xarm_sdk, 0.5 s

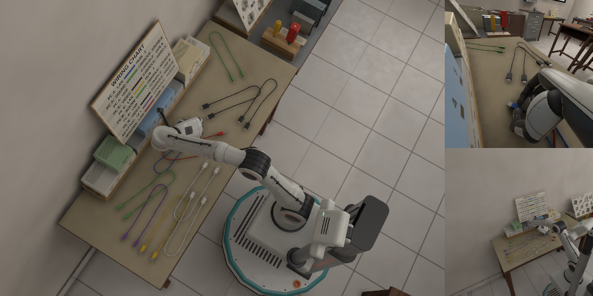R 671 -98 2, 33 -30 -90, -71 -71 -3, 0, tips 25 49 154, 26 79 155, 9 62 91, -14 58 82, -31 59 74. Base. Camera 208 563 1973, 13 -31 -94, -85 -52 6
arm.set_servo_cartesian([671.3, -97.8, 2.0, -178.0, -26.4, -46.0])
arm.set_gripper_position(0)
arm.move_thumb(24.6, 49.2, 153.8)
arm.move_index(26.1, 79.3, 155.5)
arm.move_middle(9.5, 61.5, 91.3)
arm.move_ring(-13.7, 58.3, 81.7)
arm.move_little(-30.5, 58.9, 73.7)
base.move(0.0, 0.0, 0.0)

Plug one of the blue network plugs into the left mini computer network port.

arm.set_servo_cartesian([655.2, -93.7, 17.2, -178.1, -26.3, -45.4])
arm.move_thumb(25.6, 62.2, 147.8)
arm.move_index(28.1, 67.3, 149.5)
arm.move_middle(9.5, 63.5, 89.3)
arm.move_ring(-14.7, 60.3, 79.7)
arm.move_little(-30.3, 59.2, 72.8)
base.move(-0.1, -0.1, 0.0)
